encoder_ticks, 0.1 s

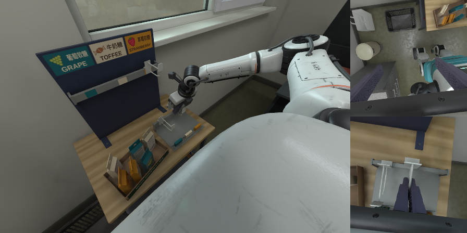R joints 96 74 -117 106 -108 53 41, 491 -404 127, 35 -1 -94, -3 -100 0, 4. L joints 8 147 35 90 -24 115 -148, 257 270 626, 0 0 -100, 0 -100 0, 128. Torso joints 390. Base. Head -44 47. Camera 128 -55 619, 50 -47 -73, -69 -72 0
3144,2887,716,3251,817,2653,2512,4,2141,3717,2443,3072,1777,3359,362,128,390,0,0,2048,1553,2580

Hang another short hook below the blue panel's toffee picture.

3232,2870,716,3280,866,2733,2526,0,2140,3718,2443,3066,1777,3362,360,128,388,0,0,2048,1553,2580
